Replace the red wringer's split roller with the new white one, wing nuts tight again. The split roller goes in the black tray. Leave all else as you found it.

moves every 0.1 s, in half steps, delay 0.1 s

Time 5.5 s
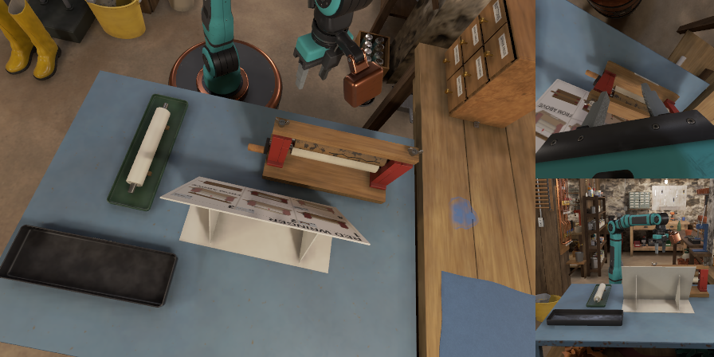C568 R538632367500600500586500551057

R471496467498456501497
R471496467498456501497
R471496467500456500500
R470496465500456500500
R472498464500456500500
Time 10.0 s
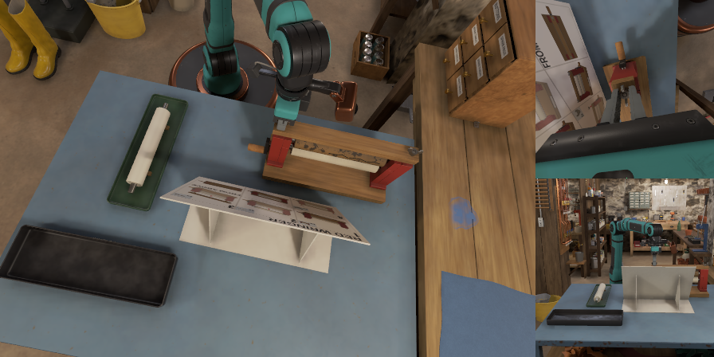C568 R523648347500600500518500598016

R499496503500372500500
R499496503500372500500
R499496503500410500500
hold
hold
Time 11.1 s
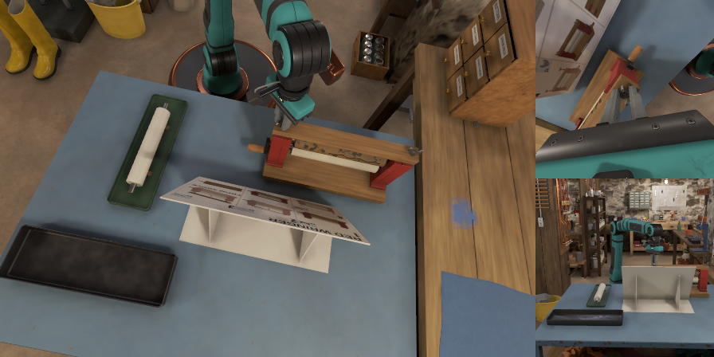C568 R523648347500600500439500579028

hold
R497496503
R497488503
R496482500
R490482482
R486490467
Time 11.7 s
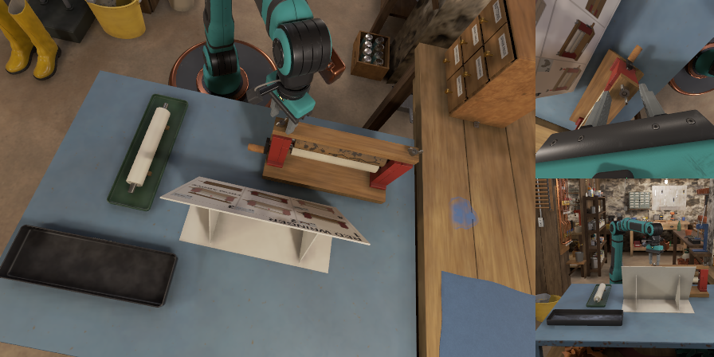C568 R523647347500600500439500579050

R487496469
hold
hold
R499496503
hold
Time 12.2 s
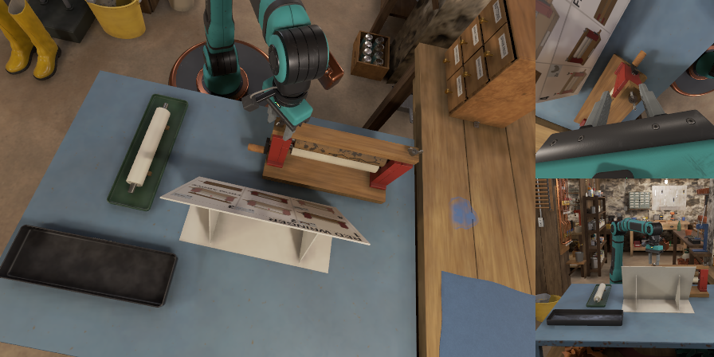C568 R521646342500600500439500579050

hold
hold
R506496482
R515496463
R533498460
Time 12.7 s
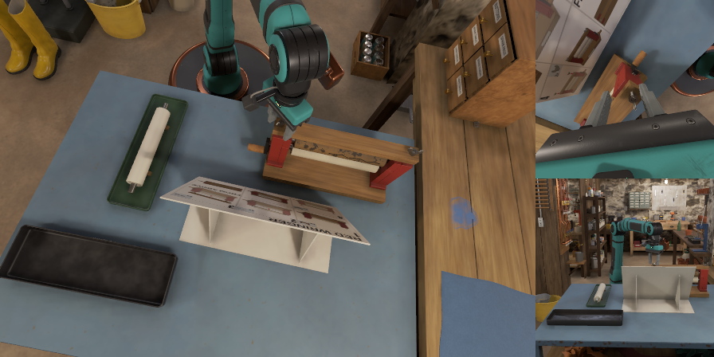C568 R521646342500600500439500579050

R546498476
R553498501
R549496523
R536496543
R519496555
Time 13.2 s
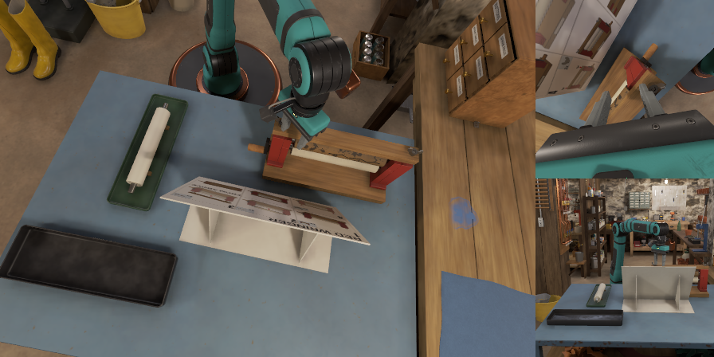C568 R530646337500600501439499579050

R491496556
R466496547
R451496523
R445496498
R450498474
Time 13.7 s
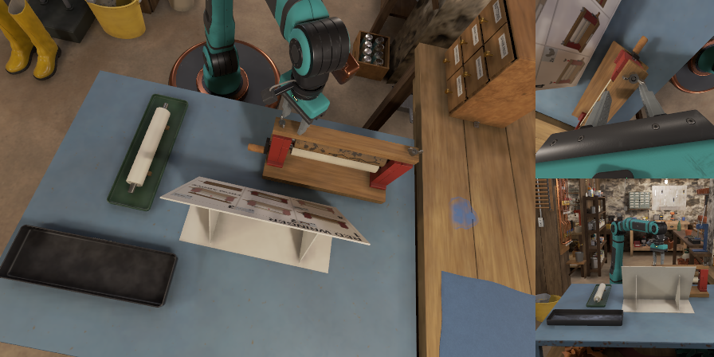C568 R529645347500600500439500579049

R459498459
R483498451
R509498450
R535496465
R551496487
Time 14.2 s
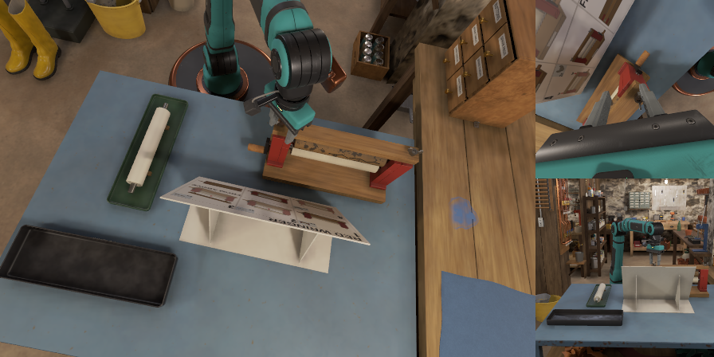C568 R522645339500600501439500579050

R553496512
R548496532
R529496547
R509496557
R479496552
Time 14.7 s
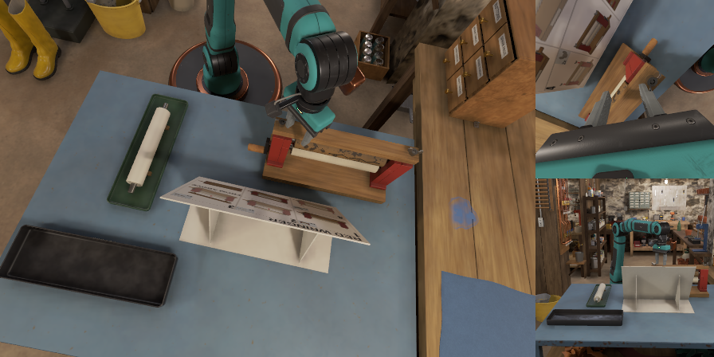C568 R533645340500600500439500579050

R458494540
R447496514
R448496490
R455498467
R467498453
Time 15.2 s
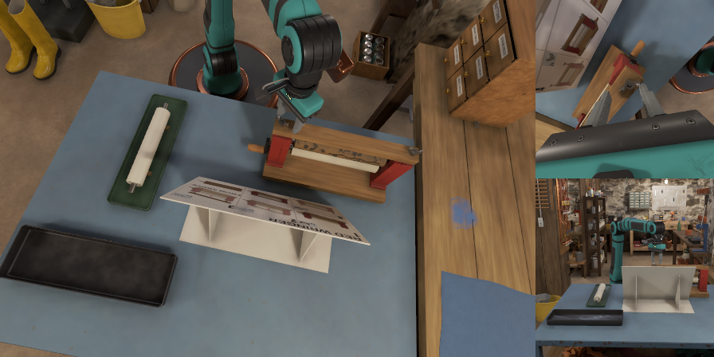C568 R526645346501600500439500579050

R493498449
R519498453
R541498474
R551496498
R551496524
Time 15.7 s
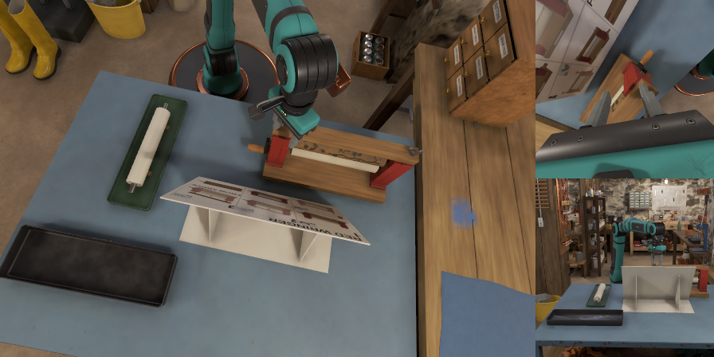C568 R525645336500600501439500579050

R544494538
R522496552
R498496555
R468496546
R452496529
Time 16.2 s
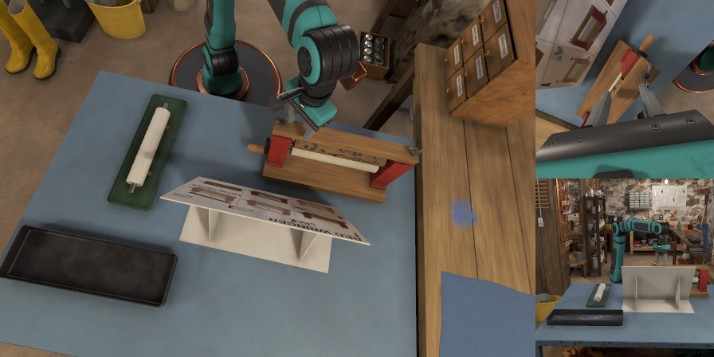C568 R533645343500600500439500579049

R445496504
R449496483
R461498460
R476498449
R504498448
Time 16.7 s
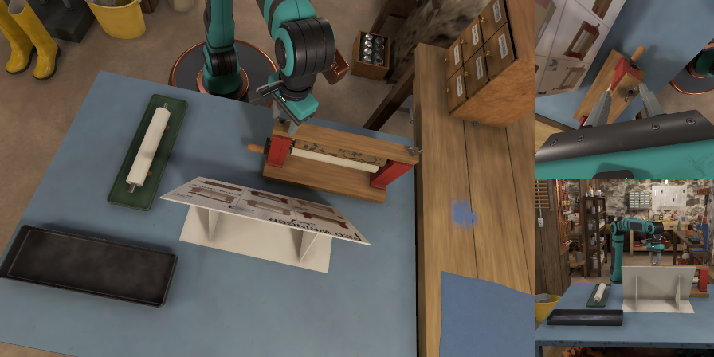C568 R523644344501600500439500579050

R530496459
R547496482
R551496508
R546496532
R539496546
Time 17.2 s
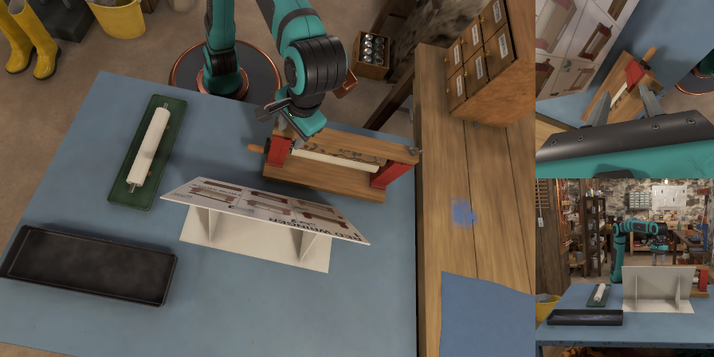C568 R528645336500600501439499579050

R515496555
R489496555
R461496541
R447496518
R443496494
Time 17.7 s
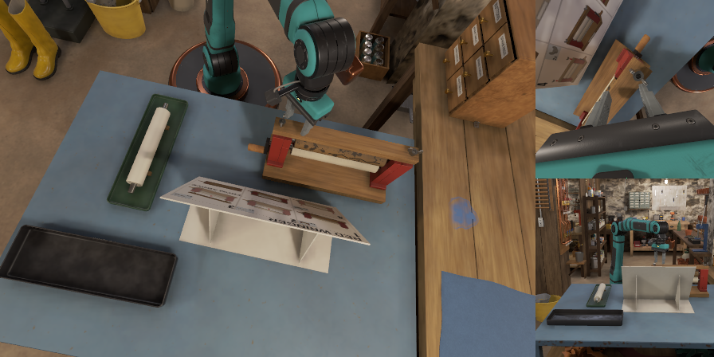C568 R531644346500600500439500579049

R450498474
R467498458
R487498453
R500500485
R502502525
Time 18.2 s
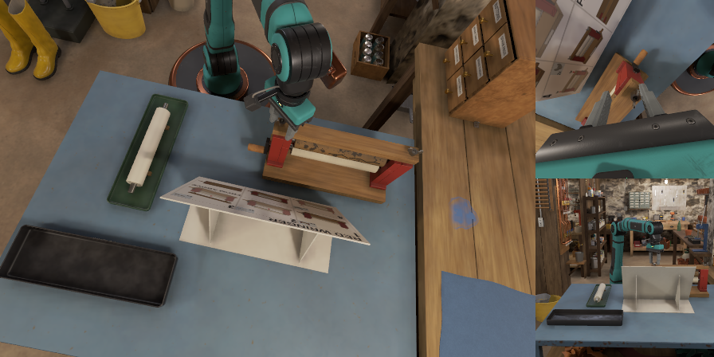C568 R522644340501600500439500579050

R502506551
R500510552
R501508532
R500504515
hold
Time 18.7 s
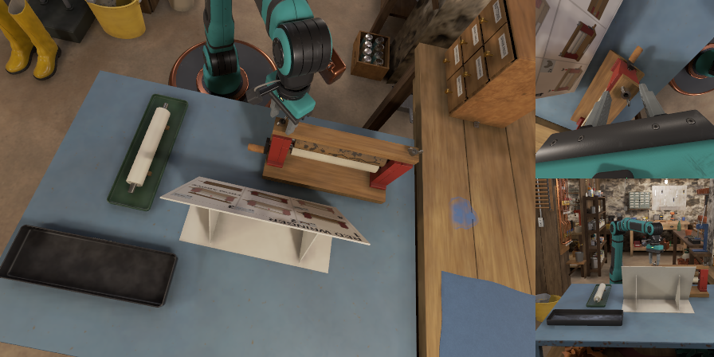C568 R523646347500600500439500579050

hold
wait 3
R499498503500500500460
R499498503500500500460
R499498503500500500460
R499498503500500500480
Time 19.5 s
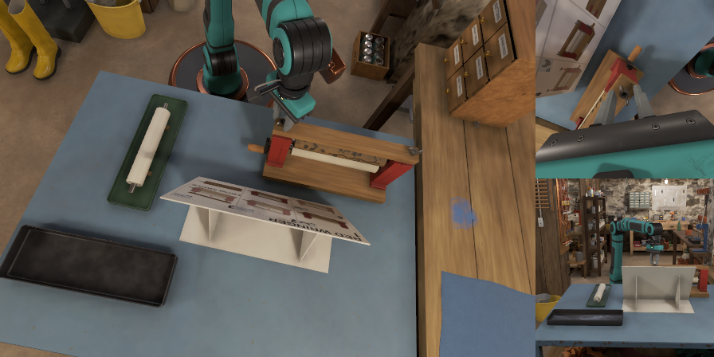C568 R523647347500600500439500579020

hold
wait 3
R499482503
R497468503
R496458510497504499500
R492460521497510499500
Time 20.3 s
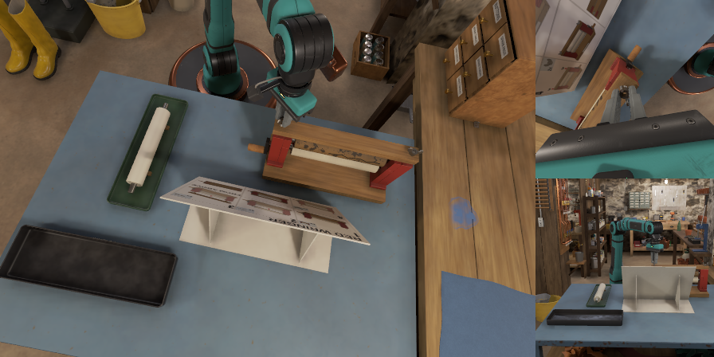C568 R523644347500600501439500579016

R483478546500518500500
R473502570500526500500
R466534588500534500500
R465556596500538500500
R467578590500540500500
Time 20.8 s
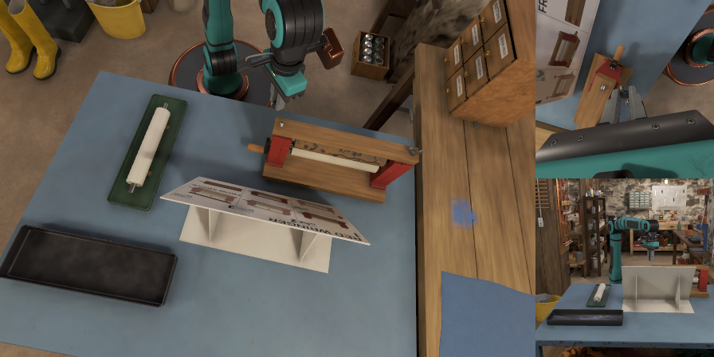C568 R518644360500600500454500589016

R471592580502542499500
R475602569500542500500
R478608560500542500500
R484612548500540500500
R486614539499540498500
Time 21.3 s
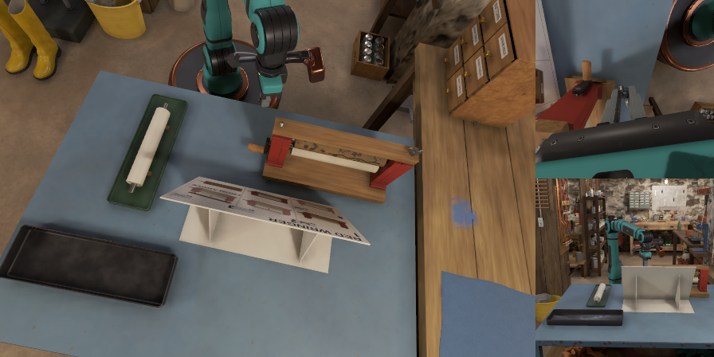C568 R513666376500600500485500599016

R491616525499538498500
R493610518500536500500
R496594510500526500500
R498576505500516500500
R499560503
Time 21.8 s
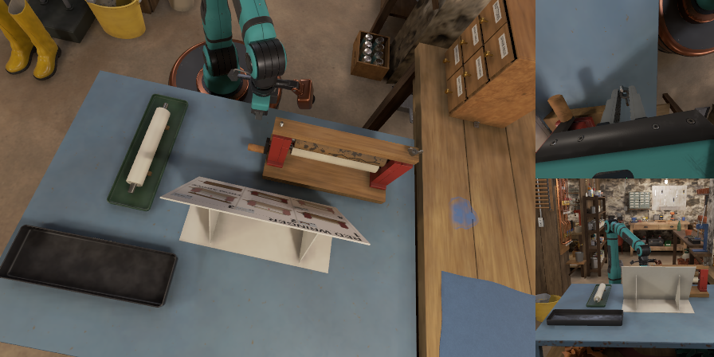C568 R511690380500600500511500599016

R499546503
R501528502
hold
hold
R499496503500502500500
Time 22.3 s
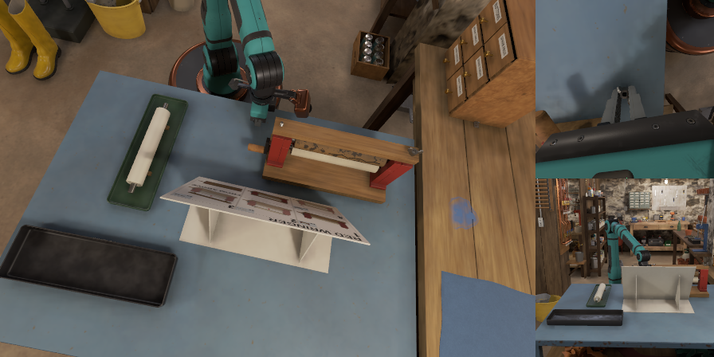C568 R511698380500600500513500599015

hold
hold
R499498503500500500521
hold
hold
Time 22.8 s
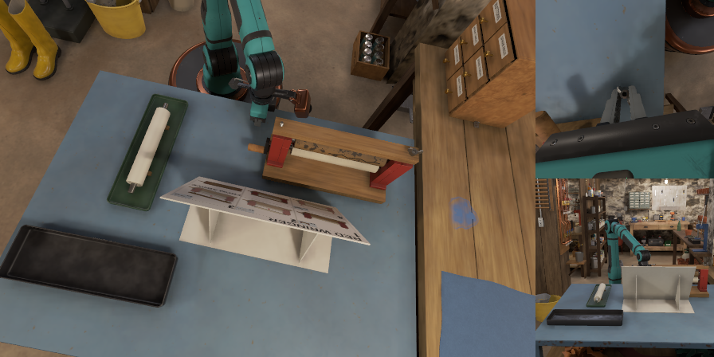C568 R511698380500600500514500599027

hold
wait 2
R498474501
R503448501499500498504
R515430504
R534426509498500501504
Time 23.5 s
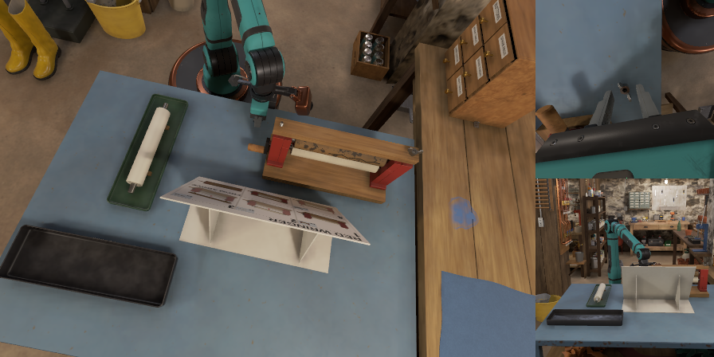C568 R512693380501600500513500599040

R565428509
R591426509500502500503
R608428504
R615430499
R616434492
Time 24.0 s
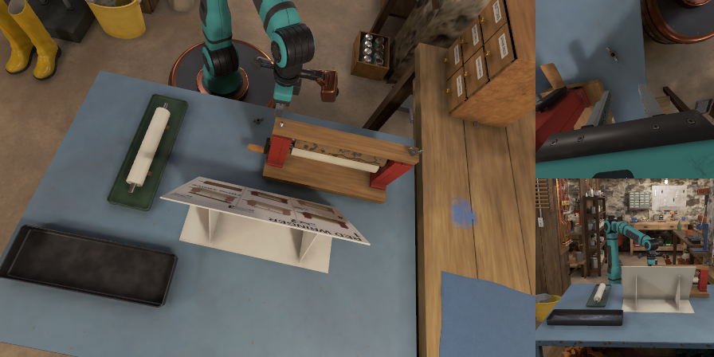C568 R528677381500600500514500599047

R616434487500502500505
R617436478
R617436474
R614438467501502497500
R611438459
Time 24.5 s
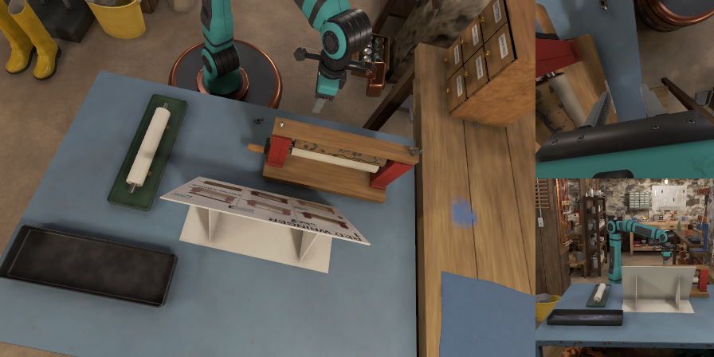C568 R554663377499600500515500599052

R608438452
R605440446500502500503
R603440441
R600442433
R595442427499502498500
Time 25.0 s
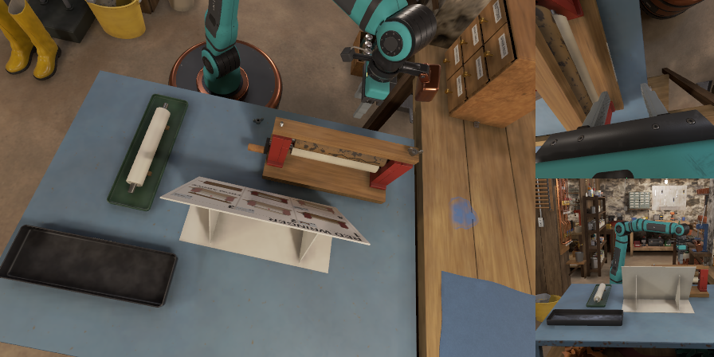C568 R578650365500600500517500599055

R590444420
R586444416
R582446411
R576450407500502500500
R565454407
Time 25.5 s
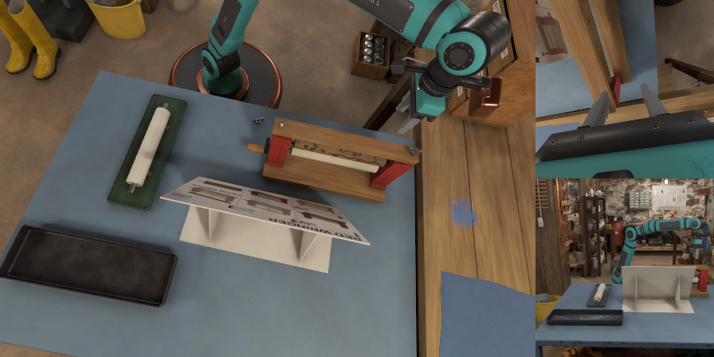C568 R597638346500600500517500598055

R549464421
R532472438
R516482465
hold
hold
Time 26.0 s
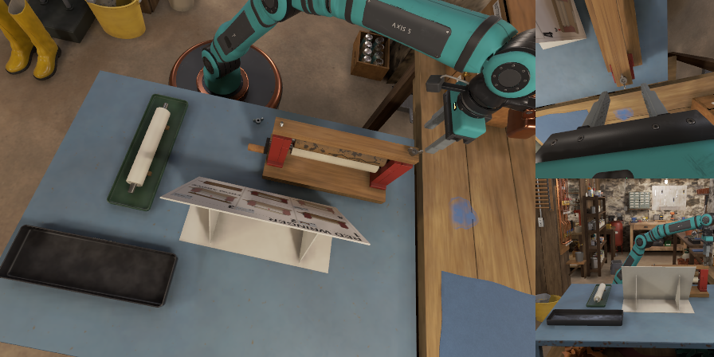C568 R607632332500600500518500598055

hold
hold
hold
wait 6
R498524501500500500485
R498550501
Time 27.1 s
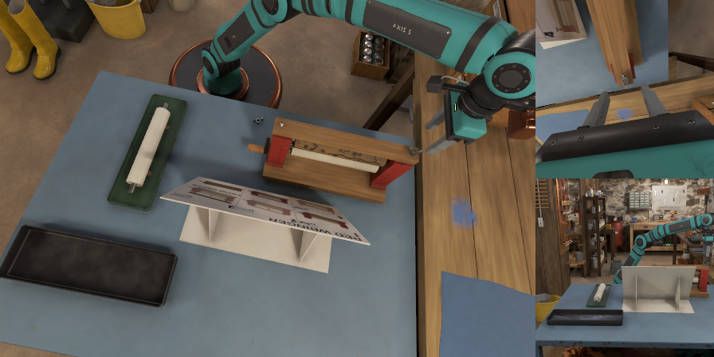C568 R606632332500600500518500598055

R498566501
R499564503
R497554503
R497544503
R499526503
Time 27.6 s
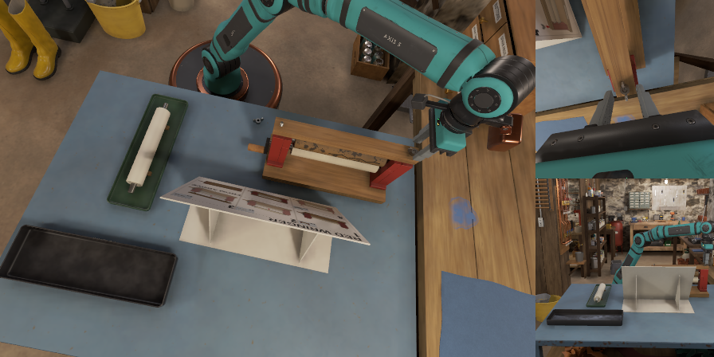C568 R606645331500600500518500598040

R499510503
hold
R499496503500500500460
hold
hold
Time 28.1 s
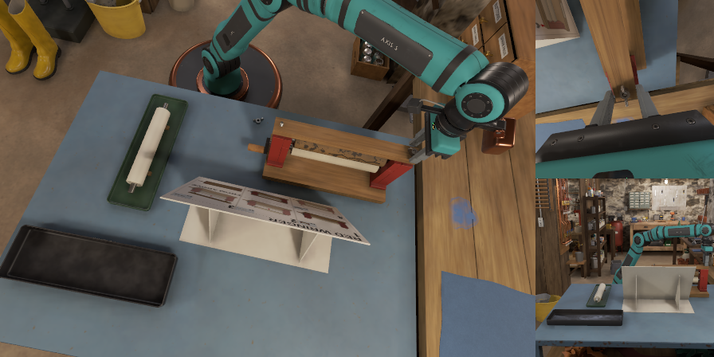C568 R606648331500600500518500598028

hold
hold
hold
R499496503499454498500
R499496503499408498500
R499496503499372498500
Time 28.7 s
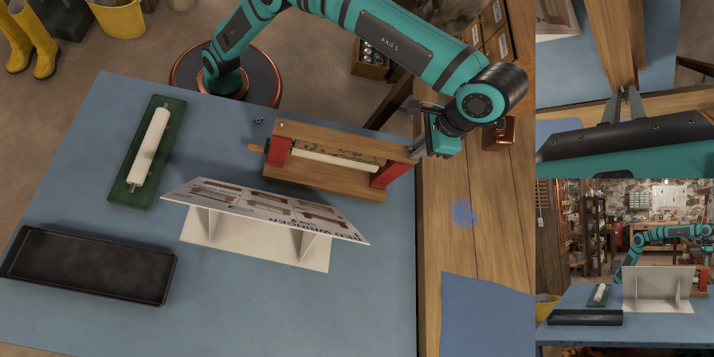C568 R606648331500600500505500600016

R499496503500374500500
R499496503500410500500
hold
hold
hold
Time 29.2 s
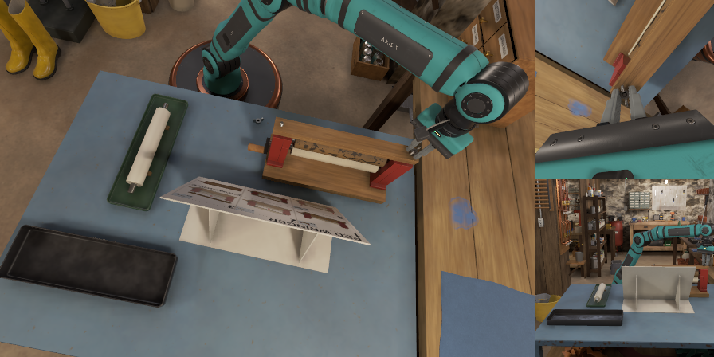C568 R606648331500600500440500580016

hold
R499496503500500500534
hold
hold
hold
hold
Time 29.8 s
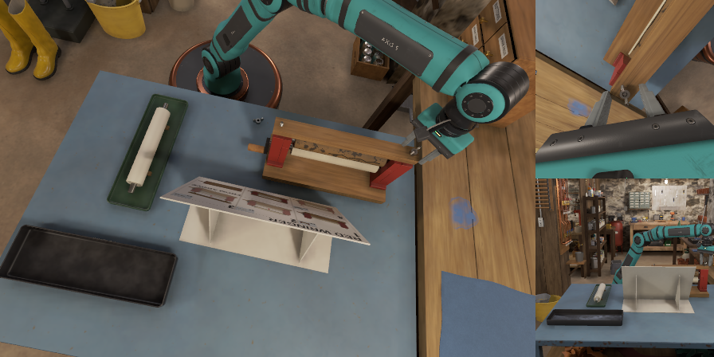C568 R607648331500600500440500580050

hold
R497492503
R497484503
R501480513
R509484531
R512492538
R508496529
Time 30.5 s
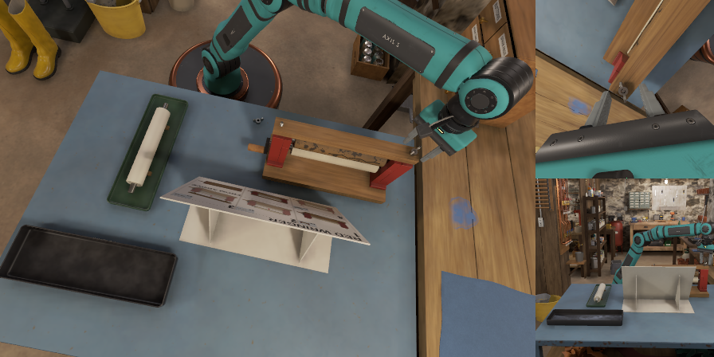C568 R607646333500600500440500580050

hold
R500498504
hold
hold
hold
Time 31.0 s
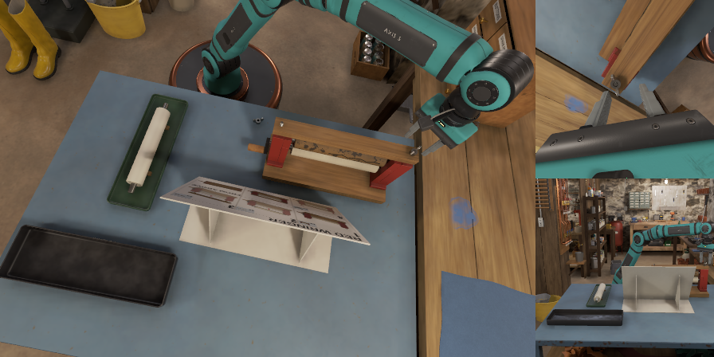C568 R608646336500600500440500580050

R491496524
R480496541
R465494545
R450494530
R445496504
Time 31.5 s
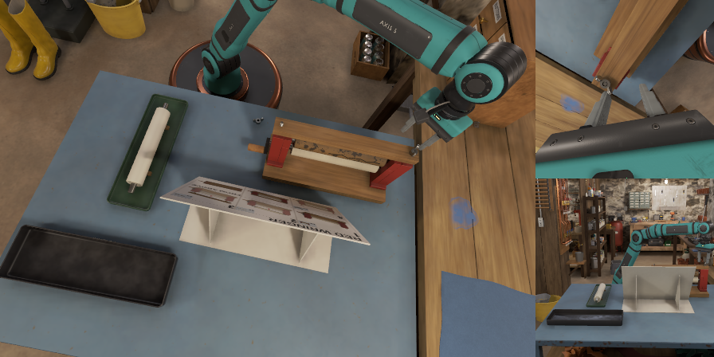C568 R606646341500600500440500580050

R449496483
R464498461
R476496449
R504496448
R529496457
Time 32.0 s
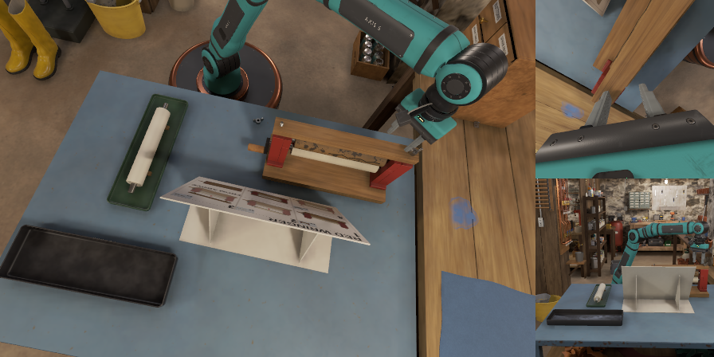C568 R597645337500600501439500580049

R547498482
R551498508
R547496534
R539496546
R515496555
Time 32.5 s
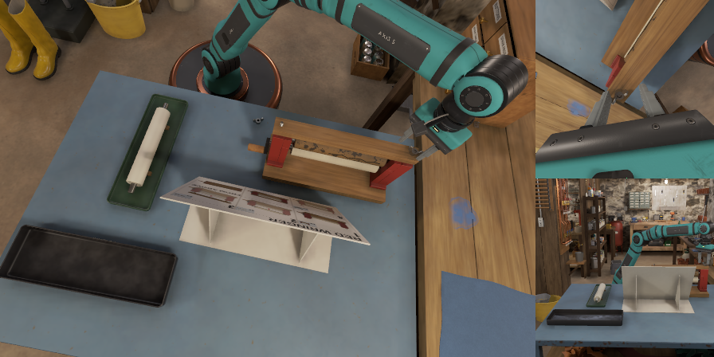C568 R605645334500600501440499580050

R488496553
R461494541
R447494518
R443496494
R450498474
